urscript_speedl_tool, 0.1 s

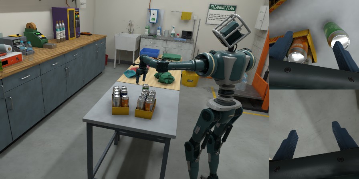R 795 626 2044, 1 100 0, -91 0 43, 68. L 97 641 1738, -5 100 5, 64 0 77, 80. Base. Camera 1659, 3 39 92, 100 -7 0

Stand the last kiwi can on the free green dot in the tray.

speedl(in_tool([0.000, 0.000, 0.000, 0.00, 0.00, 0.00]), a=5) # right
rq_move(97) # right
speedl(in_tool([-0.042, 0.217, 0.082, 0.02, -0.19, 0.00]), a=5) # left
rq_move(69) # left
set_base([0.000, 0.000, 0.00])
